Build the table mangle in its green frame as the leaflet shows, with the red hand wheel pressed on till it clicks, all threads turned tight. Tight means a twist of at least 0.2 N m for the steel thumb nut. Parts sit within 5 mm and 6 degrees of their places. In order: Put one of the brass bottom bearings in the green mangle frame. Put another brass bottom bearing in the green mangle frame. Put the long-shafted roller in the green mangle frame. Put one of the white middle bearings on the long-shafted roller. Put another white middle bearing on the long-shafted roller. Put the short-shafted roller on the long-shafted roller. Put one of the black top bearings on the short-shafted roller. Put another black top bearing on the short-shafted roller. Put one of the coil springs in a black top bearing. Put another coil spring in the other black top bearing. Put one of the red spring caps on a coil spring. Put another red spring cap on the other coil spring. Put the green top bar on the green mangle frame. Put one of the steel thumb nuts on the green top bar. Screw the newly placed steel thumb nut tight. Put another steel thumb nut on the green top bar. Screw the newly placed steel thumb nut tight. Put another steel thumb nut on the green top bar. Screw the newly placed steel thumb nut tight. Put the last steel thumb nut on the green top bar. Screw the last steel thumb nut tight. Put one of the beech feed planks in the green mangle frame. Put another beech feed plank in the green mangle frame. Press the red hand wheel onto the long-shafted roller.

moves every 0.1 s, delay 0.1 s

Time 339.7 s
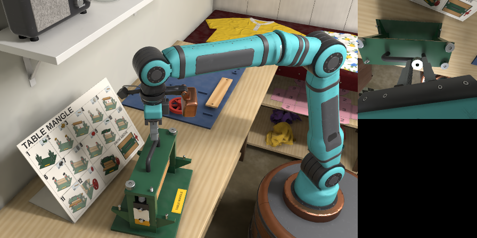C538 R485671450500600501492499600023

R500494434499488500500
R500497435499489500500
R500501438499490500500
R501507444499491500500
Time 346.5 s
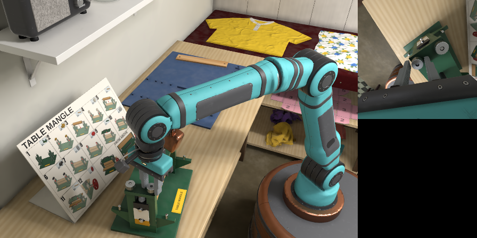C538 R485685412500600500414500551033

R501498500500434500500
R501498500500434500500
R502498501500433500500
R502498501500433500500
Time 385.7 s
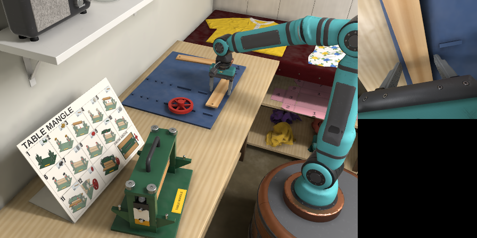C538 R553728599498600494407501537068

hold
hold
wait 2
R500488500
R499476499
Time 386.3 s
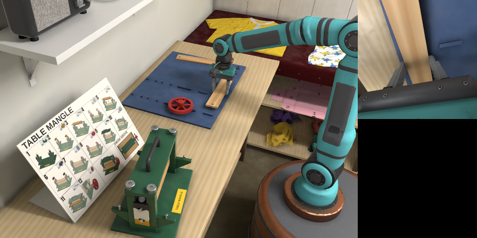C538 R553728599498600494407501537053

R496461493
R491452485
R482449475
R475452466
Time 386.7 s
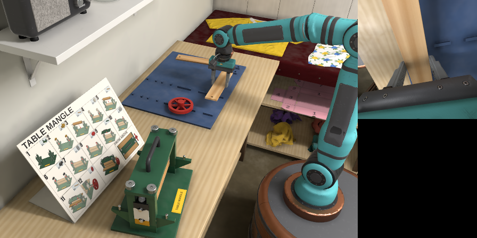C538 R549713595498600495407500537053

R469458458
R466463454
R464468452
R464472450
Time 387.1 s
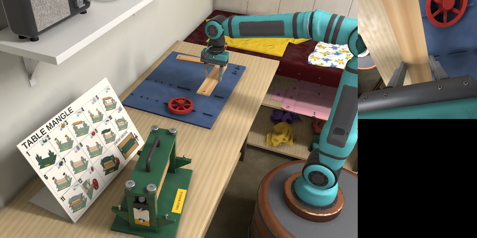C538 R539700582499600495407500537053

R464475449
R463476448
R462478448
R462480447
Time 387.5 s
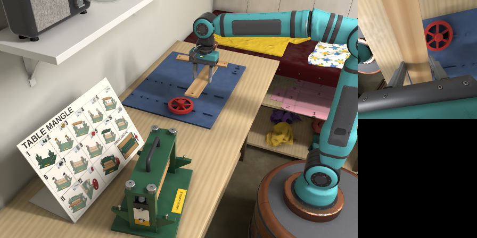C538 R526691564499600495407500537053

R462482447
R462484446
R462486446
R462487445
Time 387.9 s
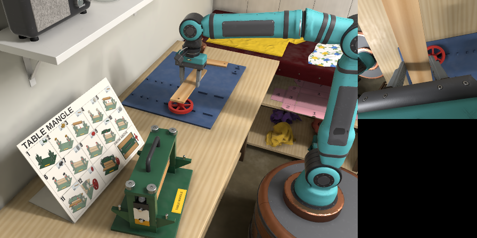C538 R513685545498600495407500537053

R462488445499499500500
R463489445499499499500
R463491445499498497500
R464493444499498496500
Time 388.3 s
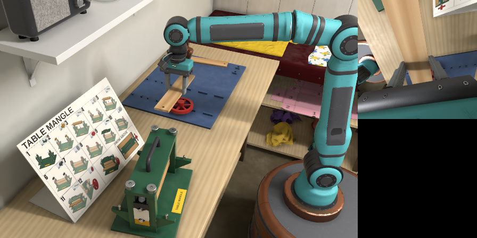C538 R499681526499600495407501536053

R464494444498497494500
R466495443498497493500
R466497444498497493500
R467499443499497493500
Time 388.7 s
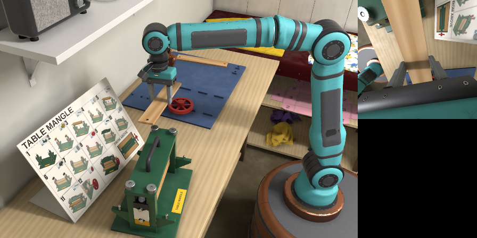C538 R486679506507600494406509533053

R468501443498497492500
R470503442498496492500
R471506442498496491500
R472509442498496492500
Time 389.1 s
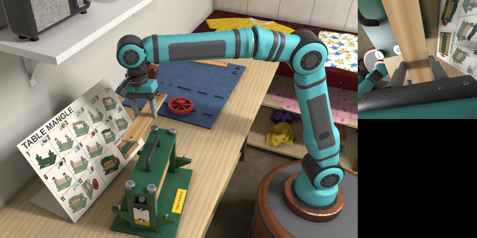C538 R475680485517598493406518529053

R474513442498497492500
R478519443498497492500
R484526445498497492500
R489534449498497493500
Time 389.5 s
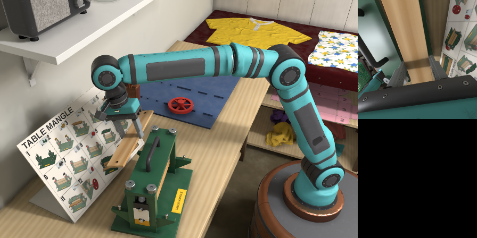C538 R465687462529596493407529524053

R499540458498497494500
R506543468498498495500
R512537481499499496500
R511526491
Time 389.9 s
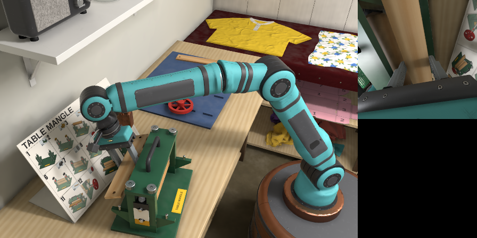C538 R465702449536593492409536521053

R508513497
R504504499
hold
hold
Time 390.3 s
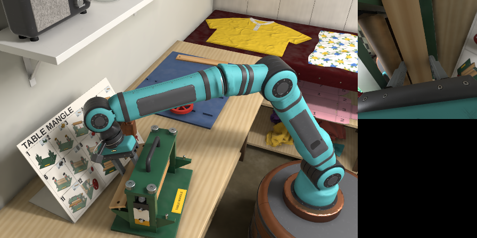C538 R467706448536593492409537521053

hold
hold
hold
R502498502
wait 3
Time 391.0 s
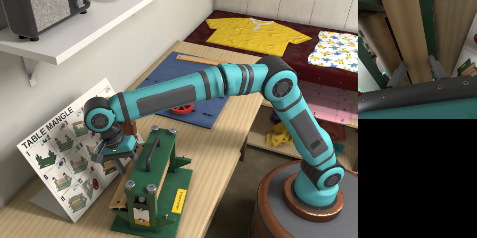C538 R467706448536593492409537521053

hold
R500502501499500499509
R499505502
R499507502
R500505501
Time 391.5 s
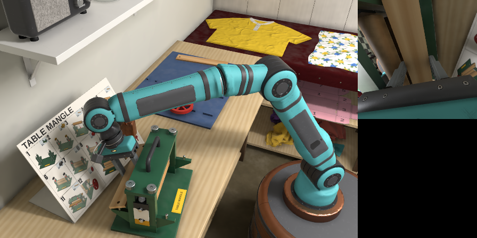C538 R467708448537592491410538520053

R502503500
R502504500
R503505500
R504507500
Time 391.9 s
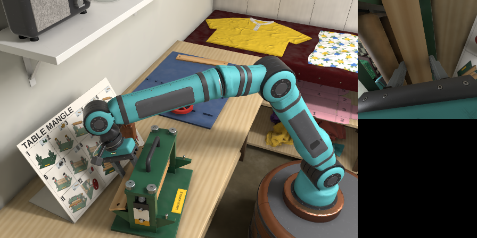C538 R467709448537593491410538520054

R505508500
R505510500500500500510
R504511500
R503509500
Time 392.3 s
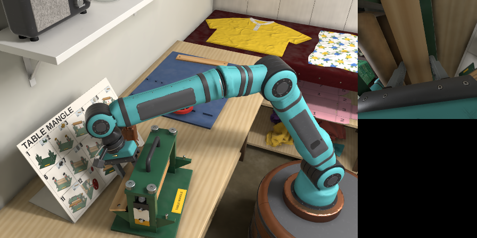C538 R468712448537593491410538520057

R502505500
hold
hold
hold
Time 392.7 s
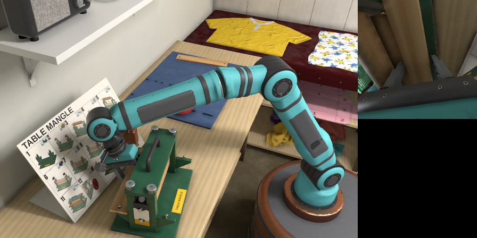C538 R468715448537593491410538520064

R498489502
R494478502
R489466504
R486460505
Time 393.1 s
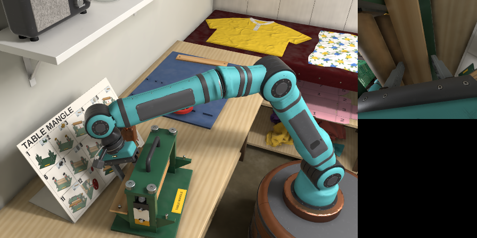C538 R467711448537593491410538520064

R487458512501502500500
R491460521502504500500
R498465538503506501500
R505470551503508501500
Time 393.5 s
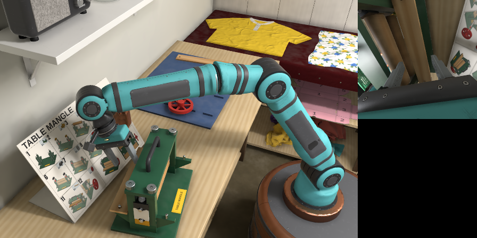C538 R462697453536593492410537523064

R512477561504509502500
R515484564504509502500
R518489565504510502500
R518492565504510501500
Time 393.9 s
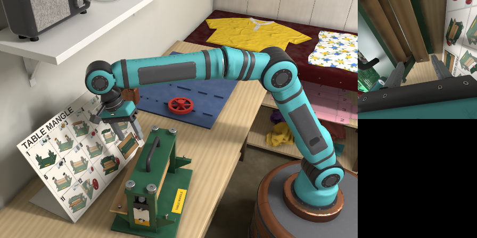C538 R466690474534594492413534534064

R519495565505511501500
R520497565505511502503
R521498564505512503500
R522499565505512502500
